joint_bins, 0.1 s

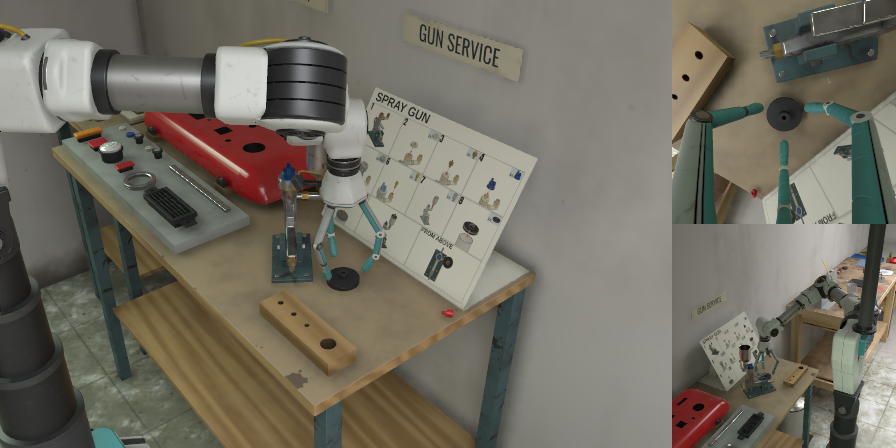R joints 94 47 -124 105 84 -60 47, 545 -257 41, -1 0 -100, 98 21 -1, 72, tips 0 -42 200, 36 21 199, -37 21 200. Torso joints 470. Base. Camera -129 -1076 814, 53 66 -54, 78 -63 0

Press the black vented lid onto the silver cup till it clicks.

128 128 128 128 128 128 128 105 128 128 128 128 128 128 128 128 128 128 128 128 128
